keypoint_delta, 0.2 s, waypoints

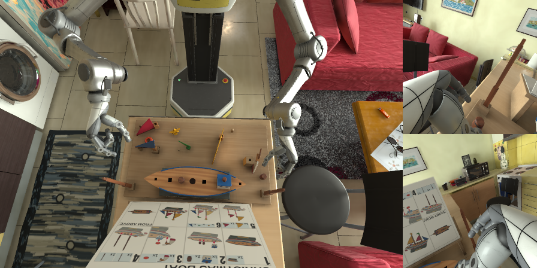R -259 644 185, 58 64 -50, -66 0 -75, 29, tips 14 20 134, 17 82 135, 7 47 80, -11 43 71. L 283 823 138, -57 59 -57, -70 1 71, 34, tips 13 -16 134, 16 -85 136, 6 -47 80, -11 -43 71. Base. Camera 1767, 0 94 33, 100 0 0

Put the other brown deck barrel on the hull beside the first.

R500500500503500503497501496t500501500i500499500m500500500r500501499 L499500499504501497497501504t501500500i500500500m500500500r500500500 B500500500
